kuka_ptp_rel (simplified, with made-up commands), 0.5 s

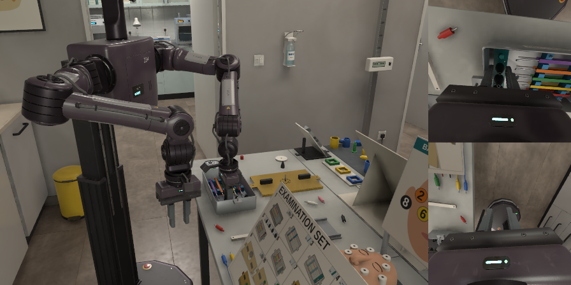R joints 101 65 -116 109 -75 -1 -5, 420 -326 156, -4 -2 -100, -68 -74 4, 30. L joints 84 6 -120 80 -58 0 19, 451 -2 37, 0 -2 -100, -55 83 -1, 26. Torso joints 857. Base. Camera 806 -1031 709, -34 86 -38, 93 36 -3

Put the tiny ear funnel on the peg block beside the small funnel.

R: PTP_REL {A1 0.00, A2 -0.14, A3 0.03, A4 -0.03, A5 -0.05, A6 0.03, A7 0.11}
L: PTP_REL {A1 8.79, A2 9.13, A3 3.99, A4 10.49, A5 -5.73, A6 3.36, A7 -2.65}
L: GRIP(42.7)
